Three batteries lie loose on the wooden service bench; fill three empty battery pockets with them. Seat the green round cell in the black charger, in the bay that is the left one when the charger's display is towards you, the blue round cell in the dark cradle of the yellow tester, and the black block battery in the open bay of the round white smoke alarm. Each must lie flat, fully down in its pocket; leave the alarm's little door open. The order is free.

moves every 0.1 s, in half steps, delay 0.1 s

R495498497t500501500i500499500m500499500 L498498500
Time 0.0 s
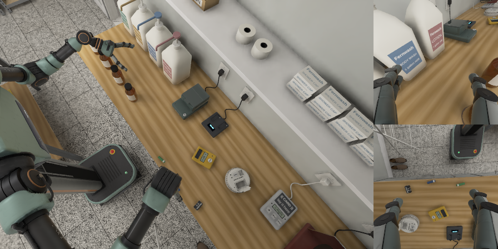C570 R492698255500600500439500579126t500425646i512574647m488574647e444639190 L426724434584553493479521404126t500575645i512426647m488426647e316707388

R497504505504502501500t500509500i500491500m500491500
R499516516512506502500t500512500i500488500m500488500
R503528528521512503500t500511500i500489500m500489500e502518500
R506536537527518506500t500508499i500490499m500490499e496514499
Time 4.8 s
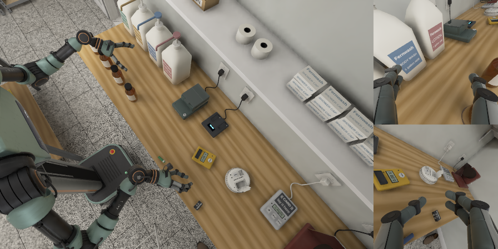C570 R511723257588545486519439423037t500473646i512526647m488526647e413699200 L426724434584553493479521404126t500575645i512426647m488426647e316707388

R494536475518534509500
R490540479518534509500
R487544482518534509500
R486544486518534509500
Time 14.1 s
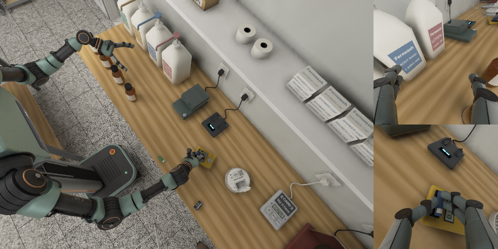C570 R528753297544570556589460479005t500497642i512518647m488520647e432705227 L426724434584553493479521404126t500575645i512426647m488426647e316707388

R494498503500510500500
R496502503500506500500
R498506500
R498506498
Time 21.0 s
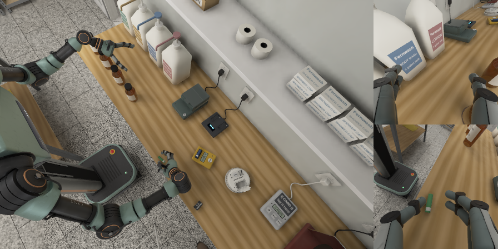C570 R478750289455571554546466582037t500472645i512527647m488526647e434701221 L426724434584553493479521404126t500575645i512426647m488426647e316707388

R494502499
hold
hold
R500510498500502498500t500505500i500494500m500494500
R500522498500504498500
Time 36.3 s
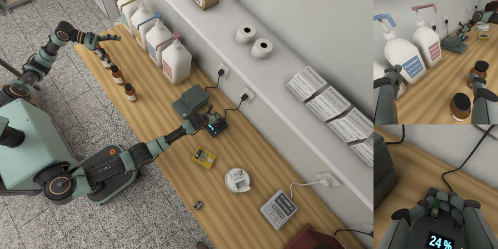C570 R556753354555571544581467452005t500491644i512510644m488515646e455717287 L413705428590544493482522404126t500575645i512426647m488426647e301728413

R497496496t500497500i500503500m500503500
Rt500497500i500505500m500504500
Ri500502500
Rt500496500
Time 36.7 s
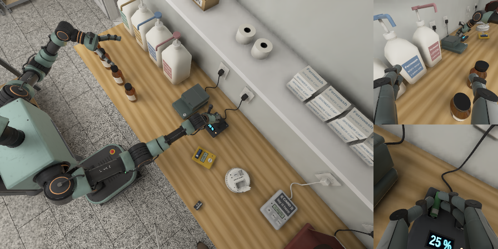C570 R556752354555571544581467452012t500487644i512514644m488518646e455717287 L413705428590544493482522404126t500575645i512426647m488426647e301728413

Rt500495501i500502502m500500501
Rt500495501i500504502
Rt500496501i500504502
R495498497i500503501
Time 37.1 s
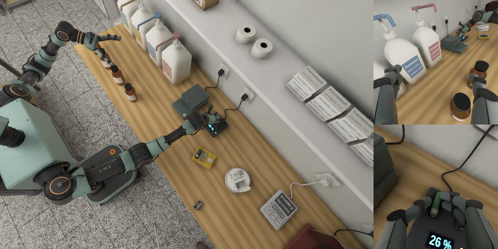C570 R556752354555571544581467452019t500482645i512516645m488519647e455717287 L413705428590544493482522404126t500575645i512426647m488426647e301728413

Ri500502501m500501500
R497498496
hold
R497492494t500495500i500505500m500504499
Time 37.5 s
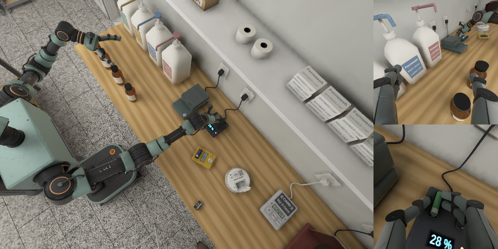C570 R556752354555571544581467452021t500481645i512519646m488519647e455717287 L413705428590544493482522404126t500575645i512426647m488426647e301728413

R496476487502504500500t500487500i500513500m500512499
R495456472504508499500t500479500i500521500m500520500
R501446447506520499500t500474500i500526500m500526500
R508448426506530499500t500472500i500528500m500528500
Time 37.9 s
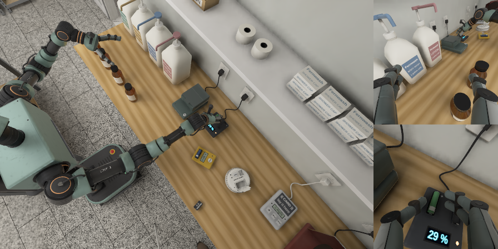C570 R555748352557570543579467449042t500470645i512529647m488529646e455720285 L413705428590544493482522404126t500575645i512426647m488426647e301728413

R513460417508534499500t500473500i500528500m500529500
R514468415508536499500t500472500i500528500m500529500
R517478416508536499500t500482501m500519500
R519482418510538498500t500491500i500511499m500511499
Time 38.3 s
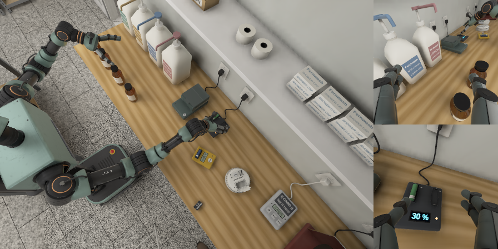C570 R558739335566568532565470430110t500436646i512563648m488563648e455727279 L413705428590544493482522404126t500575645i512426647m488426647e301728413

R517488418510538498500t500495499
R517490418508536497500t500497499
R519492418508536499500t500498499
R521494417508538499500
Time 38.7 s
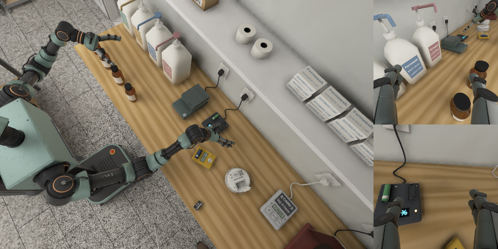C570 R562736318574565518544474414126t500425646i512573647m488574647e455730272 L413705428590544493482522404126t500575645i512426647m488426647e301728413

R521496417508538499500
R521500419508538497500
R521502419508536497500
R519504422508536499500
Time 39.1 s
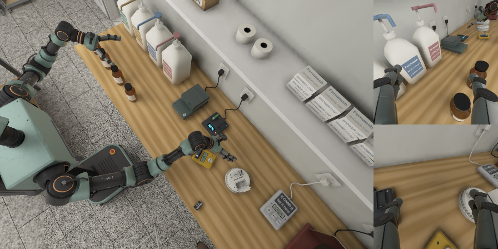C570 R568736299577563499515480403126t500425645i512574647m488574647e457730265 L413705428590544493482522404126t500575645i512426647m488426647e301728413

R521506419508536499500
R523508417510538498500
R523512419510536498500
R523514421508536499500
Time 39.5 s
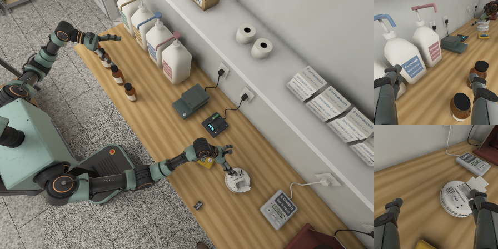C570 R573738281575563483489487402126t500425645i512574647m488574647e460727262 L413705428590544493482522404126t500575645i512426647m488426647e301728413

R525522419508536497500
R525530421508536497500
R519536442506526499500
R512532464504516499500
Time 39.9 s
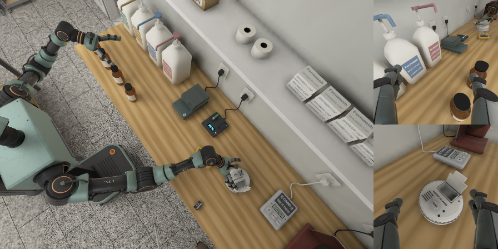C570 R579744265570564468464493407126t500425645i512574647m488574647e463720260 L413705428590544493482522404126t500575645i512426647m488426647e301728413

R506520485
hold
R496498499
R496496499
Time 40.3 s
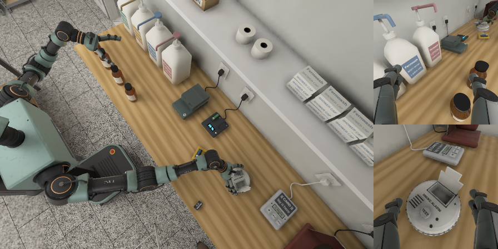C570 R580748262569564466460494409126t500425645i512574647m488574647e464719261 L413705428590544493482522404126t500575645i512426647m488426647e301728413

R498498498
R498506500
R497516505
R496522503
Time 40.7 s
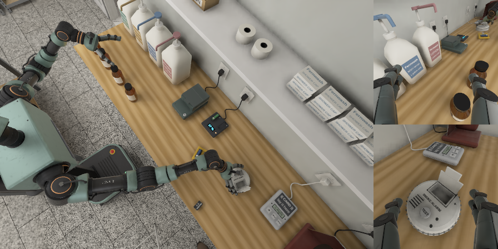C570 R580748262569564466460494409126t500425645i512574647m488574647e464719261 L413705428590544493482522404126t500575645i512426647m488426647e301728413

R498524500
R498522498
R498518500
R496512499
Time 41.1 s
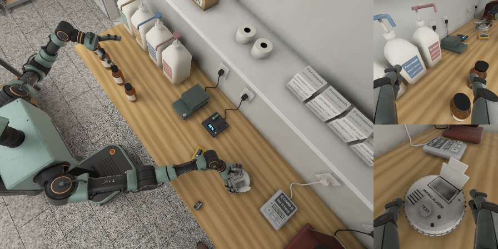C570 R580753263569564466460494409126t500425645i512574647m488574647e463719262 L413705428590544493482522404126t500575645i512426647m488426647e301728413

R496506499
hold
R498500498
R498498498
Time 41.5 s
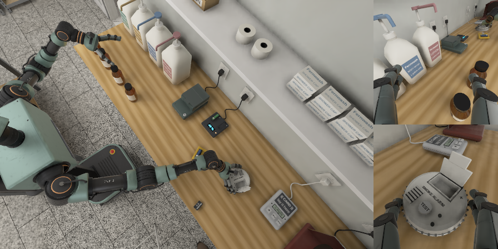C570 R580756263569564466460494409126t500425645i512574647m488574647e463720262 L413705428590544493482522404126t500575645i512426647m488426647e301728413

hold
hold
hold
Rt500509500i500492500m500492500
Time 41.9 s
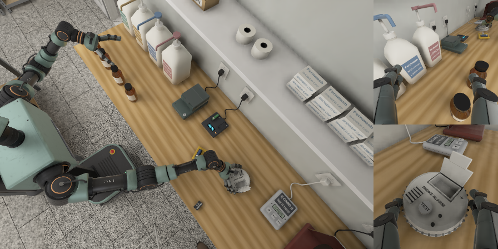C570 R580756263569564466460494409126t500425645i512574647m488574647e463720262 L413705428590544493482522404126t500575645i512426647m488426647e301728413

Rt500513500i500488500m500488500
Rt500512500i500489500m500489500
Rt500500501i500501500m500500501
Rt500505503i500500501m500494503
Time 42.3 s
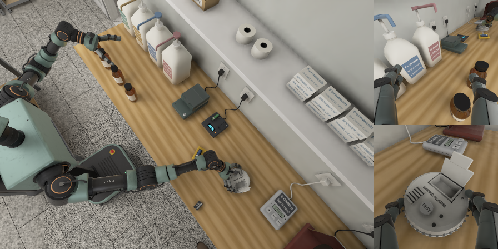C570 R580756263569564466460494409118t500432644i512564647m488569645e463720262 L413705428590544493482522404126t500575645i512426647m488426647e301728413

Rt500513504i500494503m500488504
Rt500518504i500488503m500484504
hold
Rt500518503i500489502m500483503
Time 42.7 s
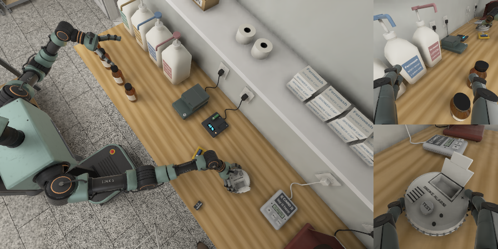C570 R580755263569564466460494409116t500433646i512563648m488569647e463720262 L413705428590544493482522404126t500575645i512426647m488426647e301728413

hold
R495500497500498500500m500483503
R491500495500496500500
R487500494500490500500
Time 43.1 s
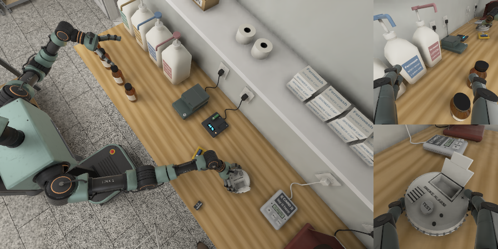C570 R580755263569564466461494408116t500433647i512563648m488568647e463722261 L413705428590544493482522404126t500575645i512426647m488426647e301728413

R481500493500482500500
R474500492500474500500
R470500491500470500500
R470500491500470502500
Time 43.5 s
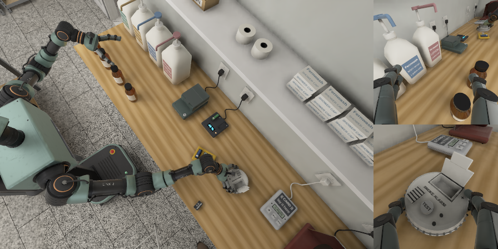C570 R577755262573564474472494404116t500433647i512563648m488568647e459730253 L413705428590544493482522404126t500575645i512426647m488426647e301728413

R470500493500470502500
R477500494500474500500
R481500495500480500500
R487500496500488500500
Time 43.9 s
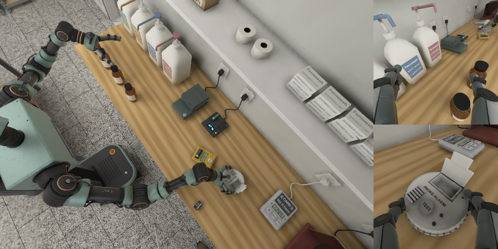C570 R572755261576564489492494401116t500433647i512563648m488568647e454736240 L413705428590544493482522404126t500575645i512426647m488426647e301728413

hold
hold
hold
Rt500508502i500495501m500491502
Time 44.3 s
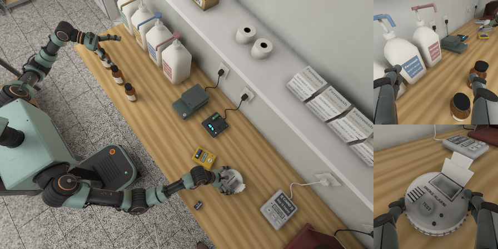C570 R570755261577564494497494400116t500433647i512563648m488568647e453737236 L413705428590544493482522404126t500575645i512426647m488426647e301728413

Rt500499500i500499500m500499500
Rt500498500i500502500m500501500
Rt500497500i500503500m500503500
Rt500497500i500504500m500504500
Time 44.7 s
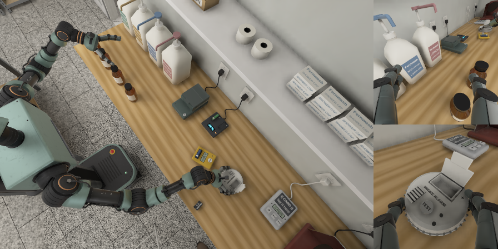C570 R570755261577564494497494400120t500431646i512565648m488570646e453737236 L413705428590544493482522404126t500575645i512426647m488426647e301728413

Rt500495500i500506500
Rt500495499i500506499
R500496498500500500500
Ri500502499
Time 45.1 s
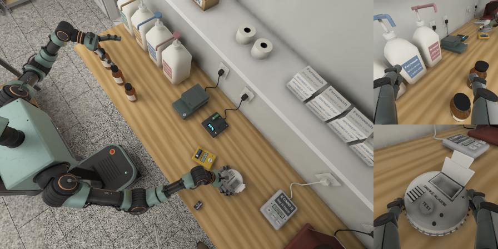C570 R570756261577564493497494400126t500426646i512571648m488574646e453737236 L413705428590544493482522404126t500575645i512426647m488426647e301728413

R498496500i500502500
R496490501
R492480499i500501500
R486468500
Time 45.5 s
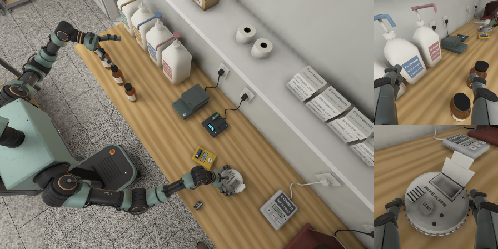C570 R570755261576564493497494400126t500425645i512574647m488574646e453737236 L413705428590544493482522404126t500575645i512426647m488426647e301728413

R482460501
R484464501
R492482499
hold
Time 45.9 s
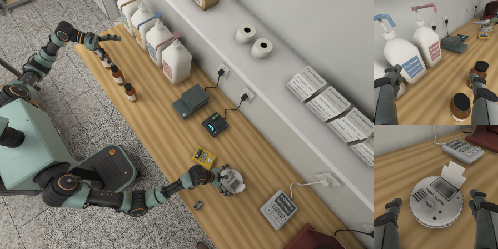C570 R567748261577564493497494400126t500424645i512574647m488574646e454736234 L413705428590544493482522404126t500575645i512426647m488426647e301728413

hold
hold
hold
R498496500
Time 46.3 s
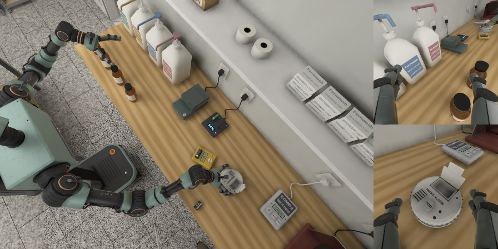C570 R567748261576564493497494400126t500424645i512574647m488574646e454736234 L413705428590544493482522404126t500575645i512426647m488426647e301728413

hold
hold
hold
R483480495500502500500t500509500i500492499m500491500
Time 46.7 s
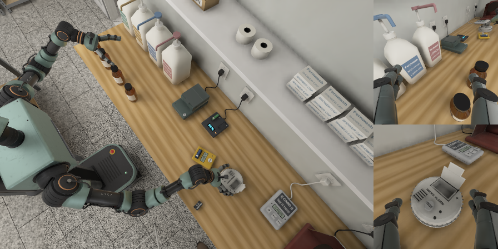C570 R567748261576564493497494400126t500424645i512574647m488574646e454736234 L413705428590544493482522404126t500575645i512426647m488426647e301728413

R465464487498506500500t500513500i500488499m500487500
R442460469496514499500t500512500i500489500m500488500
R423468452493520497500t500509500i500489500m500489500
R413480439491524497500t500507500i500488500m500488500
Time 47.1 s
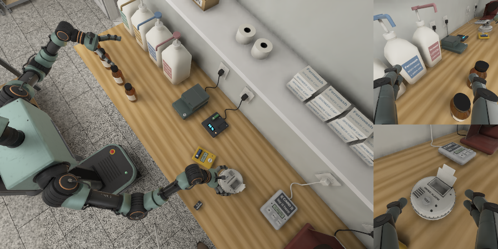C570 R561743258576564489492492401110t500436646i512563647m488562647e452736229 L413705428590544493482522404126t500575645i512426647m488426647e301728413

R414494433492528499500t500506500i500488500m500488500
R418508433492528499500t500506500i500489500m500488500
R418516433491530497500t500507500i500495500m500495500
R420526430491530497500t500507500i500495500m500495500
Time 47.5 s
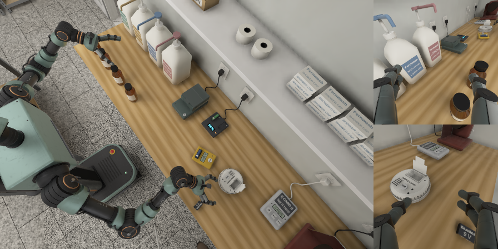C570 R544741245574561471474487404089t500444646i512550647m488549647e446733211 L413705428590544493482522404126t500575645i512426647m488426647e301728413

R428532433492528499500t500508500i500496500
R447536448494520501500t500498500i500499500m500498500
R468534465496514501500t500504500i500494500m500493500
R487520482i500498500m500499500
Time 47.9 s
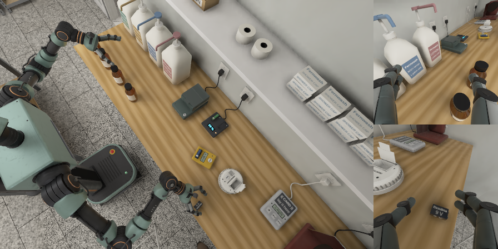C570 R529747232568558455457482412077t500451646i512545647m488545647e440723196 L413705428590544493482522404126t500575645i512426647m488426647e301728413

R495506493t500505500
Rt500503500i500498500m500499500
Rt500508500i500493500m500494500
R498498498t500506500i500497500m500497500
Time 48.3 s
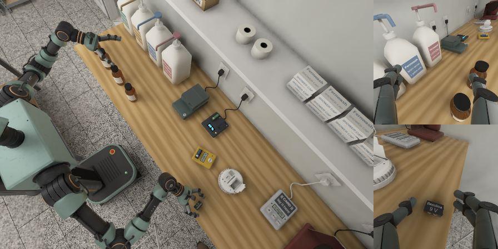C570 R528750230567557453454482413071t500454646i512543647m488542647e439723195 L413705428590544493482522404126t500575645i512426647m488426647e301728413

R499508496i500495500m500495500
R501522496t500505500i500496500m500496500
R501528496t500501500i500499500m500499500
R500528498t500505499i500497499m500497499
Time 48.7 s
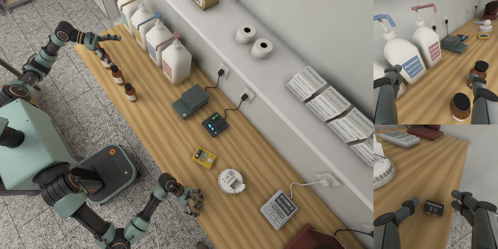C570 R528752229567557452454481413061t500460646i512538647m488537647e439724196 L413705428590544493482522404126t500575645i512426647m488426647e301728413

R500522498t500503500i500498500m500498500
R498516498t500504500i500497500m500497500
R498506498t500501500i500500501m500500501
Ri500499500m500500501
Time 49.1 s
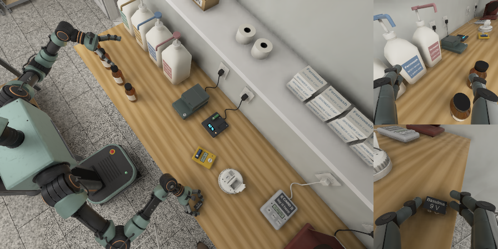C570 R528758229567558452454481413053t500465646i512535647m488535646e437729197 L413705428590544493482522404126t500575645i512426647m488426647e301728413

Rm500501500
R498498500m500499500
hold
R498498498
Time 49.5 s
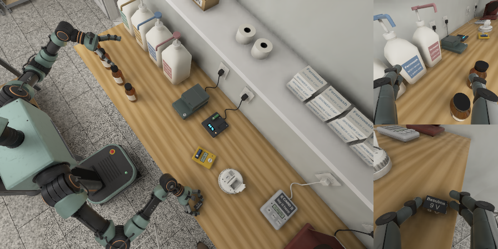C570 R528758229567558453454481413053t500464645i512534647m488535647e437729198 L413705428590544493482522404126t500575645i512426647m488426647e301728413

Rt500504500i500496500m500496500
Rt500512500i500488500m500488500
Rt500512500i500488500m500487500
Rt500501500i500499500m500498500
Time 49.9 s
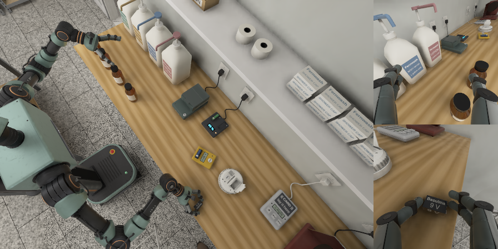C570 R528758229567557453454481413046t500468646i512531647m488531647e437729197 L413705428590544493482522404126t500575645i512426647m488426647e301728413

Rt500503498i500501499m500496498
R498498498500502500500t500507497i500499499m500492497
Rt500510497i500496498m500491497
Rt500511498i500494499m500489498
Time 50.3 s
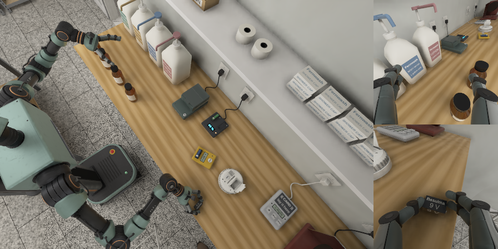C570 R528758229566558452453481413041t500471645i512526646m488531647e437730198 L413705428590544493482522404126t500575645i512426647m488426647e301728413

Rm500488498
Ri500496500m500487497
Rt500509498m500485497
R500494500i500498500
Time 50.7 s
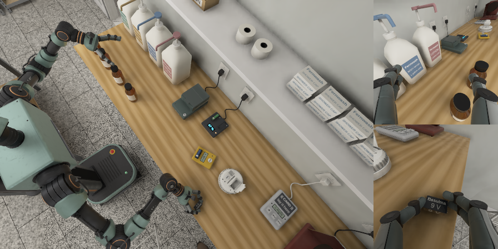C570 R528758229566558452453481414036t500473645i512520645m488532647e437730198 L413705428590544493482522404126t500575645i512426647m488426647e301728413

R505476503
R514456510
R536440524500502500500
R557438537500504500500
